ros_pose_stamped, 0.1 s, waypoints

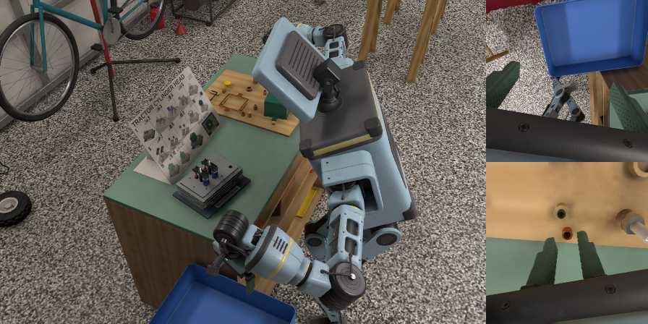R 283 -720 55, 0 0 -100, 99 -13 0, 26. L 374 512 257, 0 0 -100, 70 -72 0, 110. Base. Camera 277 1221 1399, 6 -71 -70, -100 -5 -4
right_pose: {position: {x: 0.2828, y: -0.7204, z: 0.0545}, orientation: {x: -0.751, y: -0.660, z: -0.001, w: 0.001}}
right_gripper: {position: 0.0261}
left_pose: {position: {x: 0.3742, y: 0.5116, z: 0.2575}, orientation: {x: -0.926, y: -0.377, z: 0.001, w: 0.000}}
left_gripper: {position: 0.1100}
base: {forward: 0.0000, left: 0.0000, turn_left: 0.000}

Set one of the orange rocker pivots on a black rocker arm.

right_pose: {position: {x: 0.2834, y: -0.7199, z: 0.0517}, orientation: {x: -0.751, y: -0.660, z: -0.003, w: -0.002}}
left_pose: {position: {x: 0.3744, y: 0.5113, z: 0.2574}, orientation: {x: -0.926, y: -0.377, z: -0.005, w: -0.001}}
base: {forward: -0.0004, left: 0.0003, turn_left: 0.000}
